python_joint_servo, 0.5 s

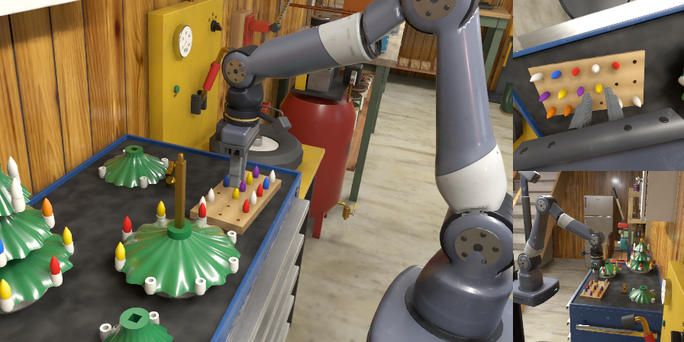R joints -1 29 85 0 66 -14, 505 11 65, 0 0 -100, -26 97 0, 24. Torso joints 524. Base. Camera 89 762 529, 40 -79 -46, -87 -49 9
arm.servo_j([-0.022, 0.504, 1.486, 0.004, 1.151, -0.240])
arm.gripper.move(0.024)
torso.move(0.524)
base.move(0.000, 0.000, 0.000)

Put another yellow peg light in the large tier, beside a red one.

arm.servo_j([-0.024, 0.544, 1.526, 0.004, 1.071, -0.239])
